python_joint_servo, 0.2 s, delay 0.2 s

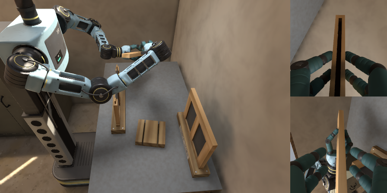R joints 58 -3 -21 63 -102 98 -61, 531 72 371, -23 82 -52, 12 -51 -85, 40, tips 19 -28 131, 19 28 131, -19 28 131, -19 -28 131. L joints 39 52 -73 129 -26 -89 -64, 519 211 280, 94 27 -22, 7 48 88, 13, tips 18 15 130, 19 -14 130, -19 -15 130, -19 14 130. Torso joints 821. Base. Camera 452 -759 880, 7 70 -71, 100 -8 3
right.servo_j([1.012, -0.049, -0.371, 1.100, -1.787, 1.716, -1.063])
right.gripper.move(0.040)
right.move_thumb(0.019, -0.028, 0.131)
right.move_index(0.019, 0.028, 0.131)
right.move_middle(-0.019, 0.028, 0.131)
right.move_ring(-0.019, -0.028, 0.131)
left.servo_j([0.686, 0.901, -1.272, 2.256, -0.452, -1.553, -1.118])
left.gripper.move(0.013)
left.move_thumb(0.018, 0.015, 0.130)
left.move_index(0.019, -0.014, 0.130)
left.move_middle(-0.019, -0.015, 0.130)
left.move_ring(-0.019, 0.014, 0.130)
torso.move(0.821)
base.move(0.000, 0.000, 0.000)

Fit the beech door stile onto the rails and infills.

right.servo_j([1.025, -0.068, -0.380, 1.071, -1.788, 1.712, -1.013])
left.servo_j([0.698, 0.788, -1.296, 2.247, -0.612, -1.598, -1.087])
left.gripper.move(0.000)
left.move_thumb(0.019, -0.010, 0.117)
left.move_index(0.019, 0.023, 0.103)
left.move_middle(-0.019, 0.023, 0.103)
left.move_ring(-0.019, -0.023, 0.103)
